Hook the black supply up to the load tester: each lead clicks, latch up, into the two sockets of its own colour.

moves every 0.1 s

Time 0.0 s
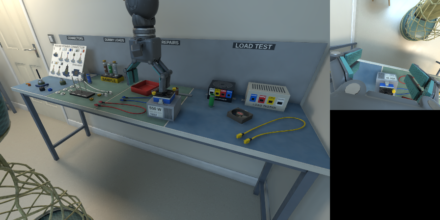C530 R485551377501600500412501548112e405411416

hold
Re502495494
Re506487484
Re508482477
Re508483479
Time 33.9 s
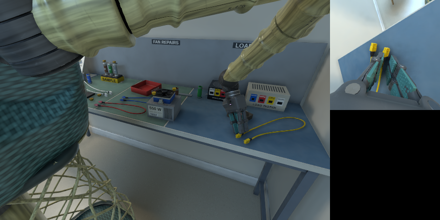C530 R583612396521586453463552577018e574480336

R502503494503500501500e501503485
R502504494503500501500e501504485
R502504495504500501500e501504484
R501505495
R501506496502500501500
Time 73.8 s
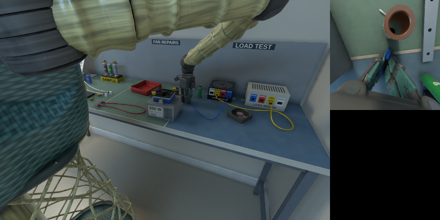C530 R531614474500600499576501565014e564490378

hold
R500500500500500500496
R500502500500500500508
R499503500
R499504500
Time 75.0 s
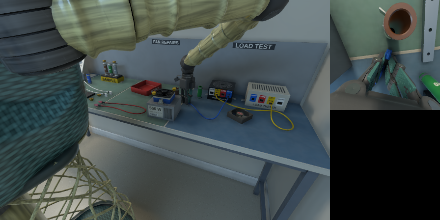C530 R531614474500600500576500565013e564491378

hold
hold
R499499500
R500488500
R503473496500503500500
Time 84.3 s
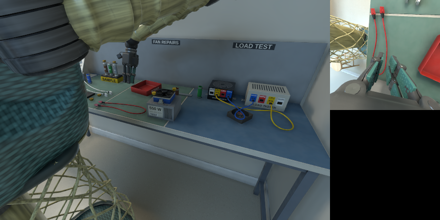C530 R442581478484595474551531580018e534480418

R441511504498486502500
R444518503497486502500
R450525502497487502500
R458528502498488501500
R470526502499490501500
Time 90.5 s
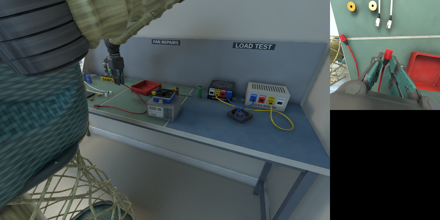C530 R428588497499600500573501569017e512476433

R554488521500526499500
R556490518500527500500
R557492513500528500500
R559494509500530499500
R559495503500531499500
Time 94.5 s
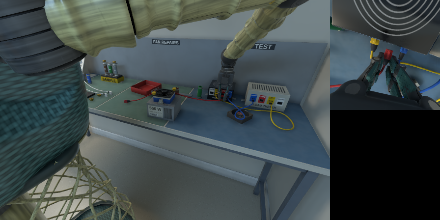C530 R583604465500600499591500458017e570484362

R505500513
R502499511
R501498510
R502498509
hold
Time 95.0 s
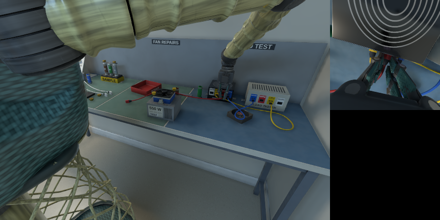C530 R584604468499600498591500458017e569486366

hold
hold
hold
hold
R496499493
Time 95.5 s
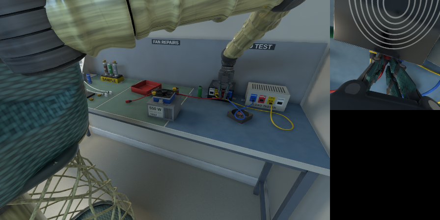C530 R584604469500600499591500458017e569486366

R491499484
R489497480
R490495483
R492496487
R493498489
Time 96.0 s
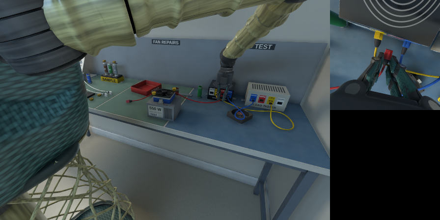C530 R580602461500600501590500457017e571482358

hold
R497500492
hold
hold
hold
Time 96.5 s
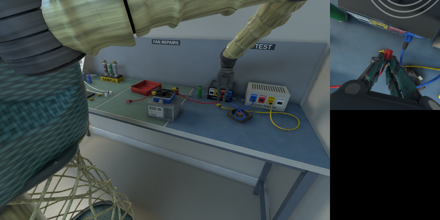C530 R580603458500600500591500458017e571481356

R499499502
R499499501
hold
hold
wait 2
R500499499
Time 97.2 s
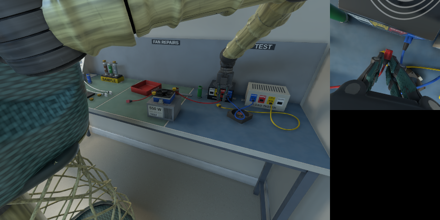C530 R579603459500600500591500458017e571481357

R502500503
R506502511
R508504517
R508503518
R506501515
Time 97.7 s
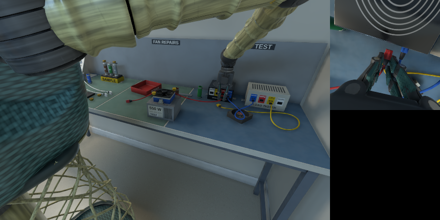C530 R582604465500600499591500458017e570484362

R505500510
R504499508
R503499507
R502500506
R502500504
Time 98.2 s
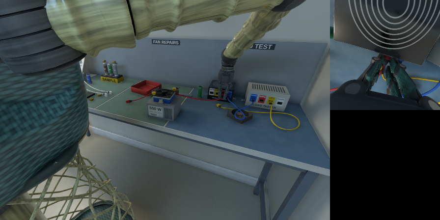C530 R584604469500600499591500458017e569486366

R501500503
hold
hold
R502499506
R503499508
R504499510
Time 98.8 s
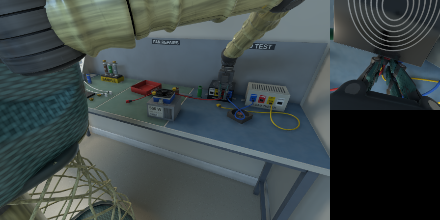C530 R585604470499600499590500457017e568486367

R504499509
hold
hold
R502500504
R500500501
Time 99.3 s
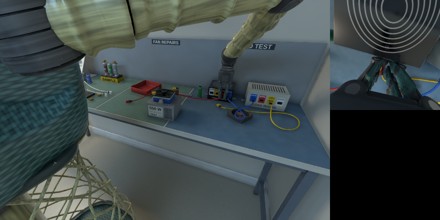C530 R585604470499600498590500457017e568486368

R499500500
hold
R500500500
hold
R500500500500500500510
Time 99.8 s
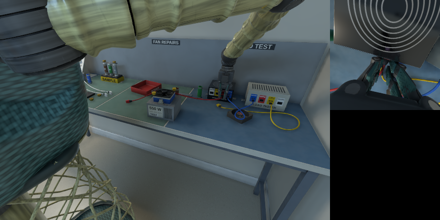C530 R585604470500600499590500457017e568486367

R500500500500500500505
hold
R499499500
R498497500
R497488499
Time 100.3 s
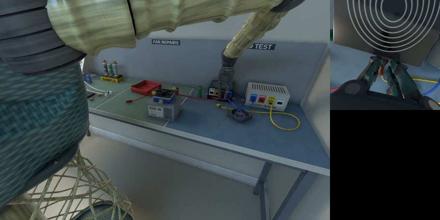C530 R585604470500600499590500457022e568486367

R494478498501498500500
R483470499501492502500
R470466502501486504500
R458467506502481505500
R449469508502478506500
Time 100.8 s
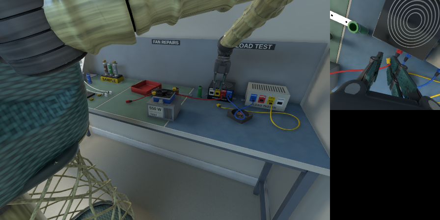C530 R573588470495600501597505475022e569478361

R445476507501477507500
R441482508500476508500
R440489508499477507500
R439493508499477507500
R438495508499477507500
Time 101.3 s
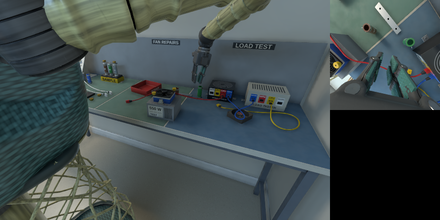C530 R541579473483599497597517518022e567475365

R440495508498478507500
R438496509497477507500
R440498509497478507500
R439500509497478507500
R440502508497478506500
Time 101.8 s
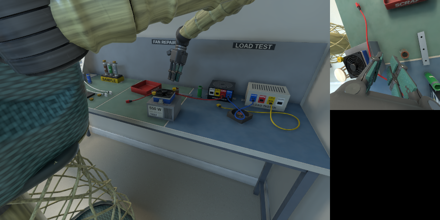C530 R508578476476596483578530555022e561477381

R440503508496477505500
R440505508495477505500
R440507509495478505500
R442510509495478504500
R444517508495477504500
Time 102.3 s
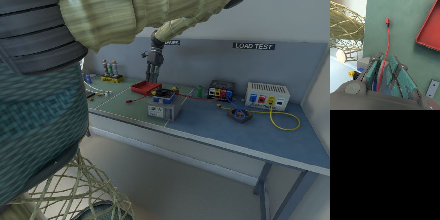C530 R476581479480591464546541579022e547483405

R447524507494476503500
R453530507494477503500
R462532506495480502500
R472530503496484501500
R481524502497488501500
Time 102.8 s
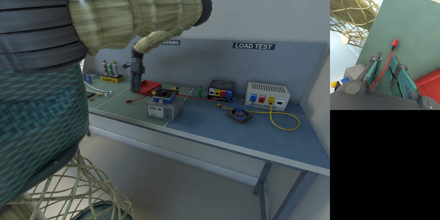C530 R452596481493586449511551585022e527497427

R487518502498492500500
R490514501499494500500
R495507501
R498502500500499500500
hold
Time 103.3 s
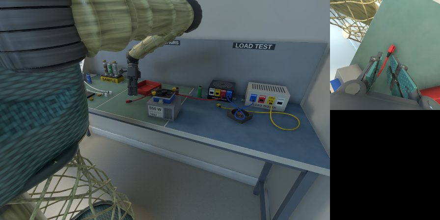C530 R448603482498585447503553585022e521501431

hold
R500502500500501496495
R499505500500503492500
R497508499499504489500
R496510499498504486500
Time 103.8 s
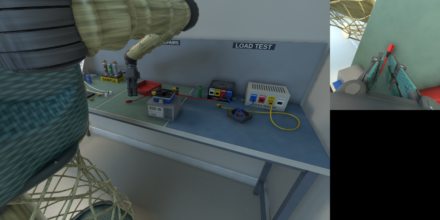C530 R448605482505584446511553584017e517500434

R496510499498504487500
R497509499499504489500
R498508499499503492500
R498507499499501495500
R499507500500500497500
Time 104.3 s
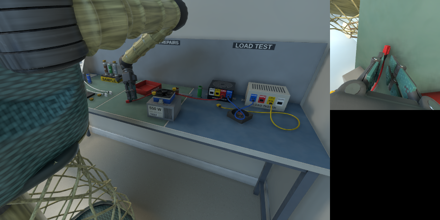C530 R446610481517581444525551582017e508500439

R499506500
R499505498
R499504496501500501500
R499504495503500504500
R499505494504500507500
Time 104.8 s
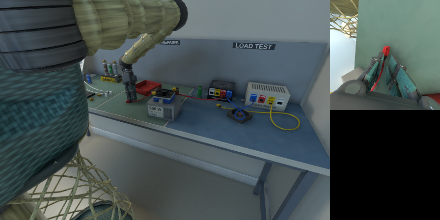C530 R446610481515582445524551583017e509500439

R499506493505499510500
R500506494505499511500
R501507494505500511500
R501507495505500510500
R500506497504500508500
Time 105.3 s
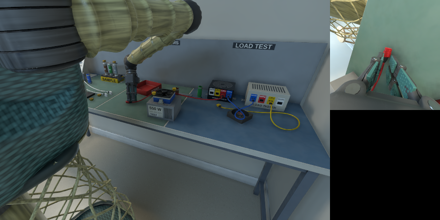C530 R446611478499587452514548587018e522503431

R500506498503500506500
R499506499507500502500
R499505500511501499500
R500505500510501498500
R500507502509500498500
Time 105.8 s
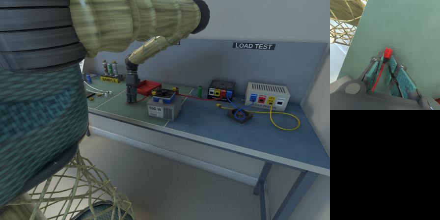C530 R446612476495592462511539592019e527502427

R501508504514500497500
R501507503521501496500
R501507503524501496497
R501507505522501496500
R500506505513500498500
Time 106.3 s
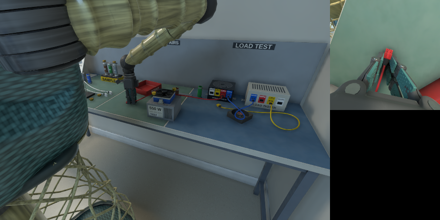C530 R446614476499600496513505599018e531492423

R501505504505500499500
hold
hold
hold
hold
R500504502500500500491
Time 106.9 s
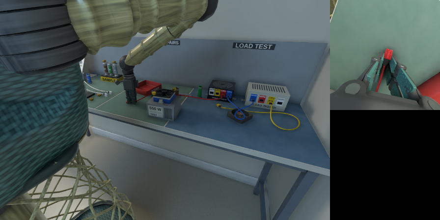C530 R446614477500600500512500599018e532491422

R500504502500500500491
R500504502500501500491
hold
R500498501
R501487501
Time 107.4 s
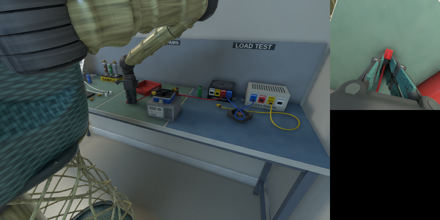C530 R446613477499600500513500599017e532491422

R501472500
R503458499500501500500
R508449498500503500500
R515442497500505500500
R523440497499508500500
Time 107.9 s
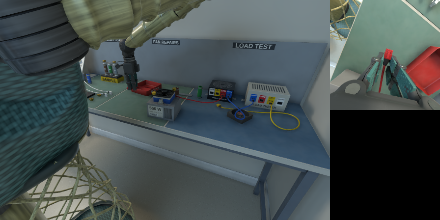C530 R451587477500600501519500598017e536475414

R531442495499509500500
R537444494499510500500e521471460
R540447493499511500500e520475458
R543449492500512500500
R544451491500512500500
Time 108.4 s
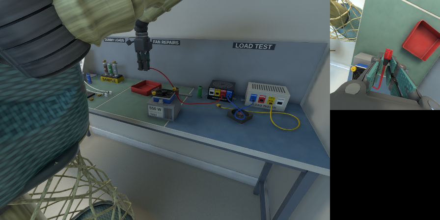C530 R473558474499600501538500592017e548459393

R547453488499514499500
R549458485499515499500
R551462481499517500500
R553466477499519500500
R554470473499521499500
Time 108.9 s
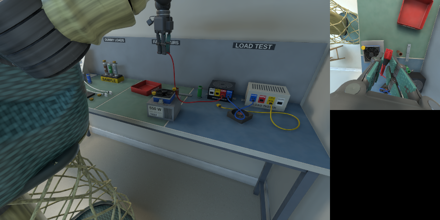C530 R501537465499600500565500576017e557450366

R553475471499523499500
R554480469499524499500e511499447
R555486467499524499500
R557490465500524500500
R558494464500525500500
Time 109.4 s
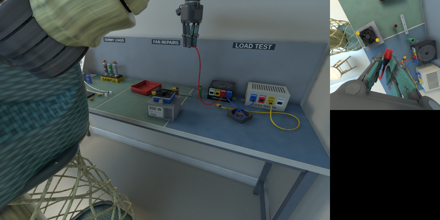C530 R531528448499600501592501540017e564449337

R558497465499525499500
R558501466499525499500
R557506467499525499500
R557509466499524499500e504518463
R557512466499524499500
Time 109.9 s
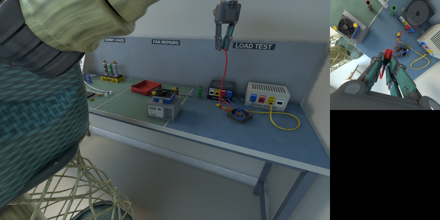C530 R563530431499600500600501495017e567456313

R557515467499524499500
R557519469499522499500
R556522471499520499500
R556527473500519499500
R554532475500517499500
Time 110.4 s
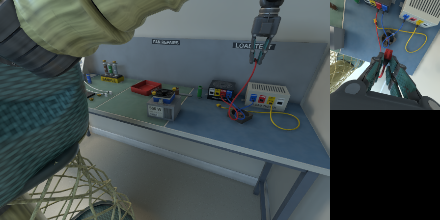C530 R594541416499600500591501458017e569465300

R553536477499515499500
R552539480499512499500
R549543486500510499500
R546548491500507498500
R540551502e510519525
